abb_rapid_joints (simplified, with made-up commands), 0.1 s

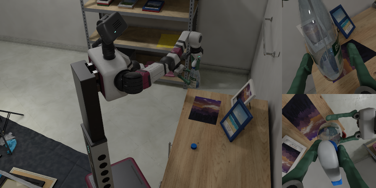R joints 83 -7 38 12 -107 37, 605 -26 1146, 11 3 -99, 11 99 5, 32. L joints 39 4 39 -90 56 -103, 605 -7 1031, 42 -88 -22, -91 -41 -9, 78. Torso joints 872. Camera -368 -1284 2242, 32 69 -65, 89 -45 -3
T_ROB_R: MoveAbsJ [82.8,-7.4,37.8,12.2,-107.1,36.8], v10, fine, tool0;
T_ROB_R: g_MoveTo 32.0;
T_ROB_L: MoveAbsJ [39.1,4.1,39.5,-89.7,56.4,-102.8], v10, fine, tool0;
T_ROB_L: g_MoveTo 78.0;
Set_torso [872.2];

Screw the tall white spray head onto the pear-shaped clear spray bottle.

T_ROB_R: MoveAbsJ [75.5,-2.1,49.3,16.2,-109.2,35.8], v500, fine, tool0;
T_ROB_R: g_MoveTo 0.0;
T_ROB_L: MoveAbsJ [34.8,7.1,46.2,-89.7,59.2,-99.9], v300, fine, tool0;
